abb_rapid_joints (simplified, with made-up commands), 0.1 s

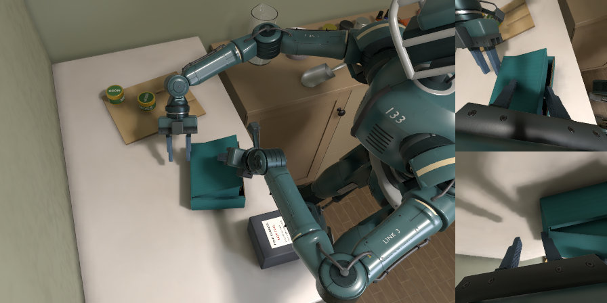R joints 85 19 -98 47 131 -64 -73, 621 -64 54, 1 62 -78, -100 2 0, 40. L joints 81 34 -89 111 -114 49 -16, 473 -19 90, 34 -57 -75, -90 2 -43, 57. Torso joints 382. Base. Camera 574 590 961, -9 -59 -80, -100 9 4
T_ROB_R: MoveAbsJ [85.3,19.4,-98.4,47.0,130.9,-64.1,-73.4], v10, fine, tool0;
T_ROB_R: g_MoveTo 40.0;
T_ROB_L: MoveAbsJ [80.9,34.4,-89.2,111.0,-114.0,49.2,-16.3], v10, fine, tool0;
T_ROB_L: g_MoveTo 57.1;
Set_torso [381.9];
Set_base [0.0,0.0,0.0];

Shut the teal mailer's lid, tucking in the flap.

T_ROB_R: MoveAbsJ [85.3,19.4,-98.4,47.0,131.0,-64.3,-73.4], v10, fine, tool0;
T_ROB_R: g_MoveTo 40.4;
T_ROB_L: MoveAbsJ [78.4,35.4,-90.2,115.2,-124.8,48.6,-11.1], v200, fine, tool0;
T_ROB_L: g_MoveTo 55.8;
Set_base [0.1,-0.1,0.0];
